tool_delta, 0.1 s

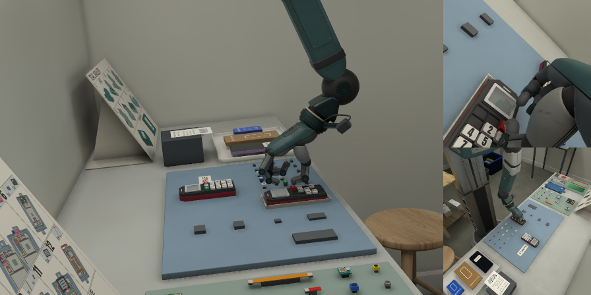R 96 410 1149, -7 100 0, -100 -7 -1, 12, tips 17 28 107, 17 66 108, 6 44 74. Camera 1249, -2 26 96, 100 9 0

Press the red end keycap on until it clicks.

R501503507497500500499t500500500i500500500m500500500
